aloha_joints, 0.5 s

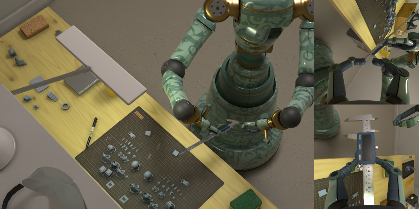R joints 56 37 -22 82 86 -102 -27, 471 -178 142, 2 64 -77, 57 63 53, 24, tips 0 -18 95, 0 17 96. L joints 58 0 -26 77 68 -94 137, 468 -79 148, -7 -76 -64, 7 -65 76, 9, tips 0 14 83, 0 -7 81. Torso joints 280. Camera 1278 -300 1629, -52 -5 -85, -3 100 -4
[1.010, 0.008, -0.459, 1.346, 1.191, -1.633, 2.390, 0.11, 0.000, 0.014, 0.083, 0.000, -0.007, 0.081, 0.979, 0.647, -0.382, 1.438, 1.503, -1.780, -0.473, 0.29, 0.000, -0.018, 0.095, 0.000, 0.017, 0.096, 0.280]

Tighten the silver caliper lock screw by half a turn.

[0.949, 0.003, -0.387, 1.270, 1.314, -1.727, 2.561, 0.14, 0.000, 0.012, 0.084, 0.000, -0.011, 0.085, 1.142, 0.641, -0.654, 1.409, 1.606, -1.784, -0.735, 0.12, 0.000, 0.011, 0.079, 0.000, -0.022, 0.069, 0.281]
